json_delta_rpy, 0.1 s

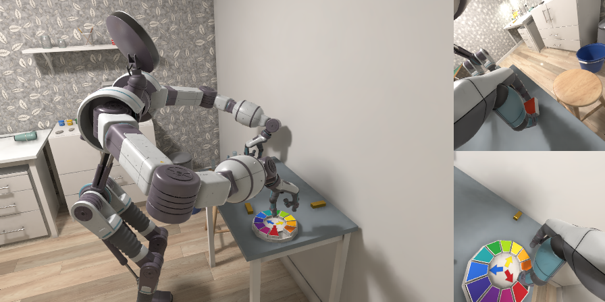R 702 -226 106, 0 0 -100, 96 29 0, 46, tips 21 13 153, 21 103 155, 8 55 90. L 651 415 40, 0 -1 -100, 100 -2 0, 21, tips 21 -28 153, 23 -84 154, 9 -54 89. Base. Camera 440 -1241 828, 3 92 -40, 100 -4 -3

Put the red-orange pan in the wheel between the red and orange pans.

{"right": {"position": {"x": -17.1, "y": -20.2, "z": 0.1}}, "left": {"position": {"x": 0.7, "y": -12.4, "z": 7.9}, "rotation": {"roll": 0.0, "pitch": 0.2, "yaw": 2.0}, "grip": 0.05, "middle": {"middle_x": 0.0, "middle_y": -0.2, "middle_z": -1.0}}}
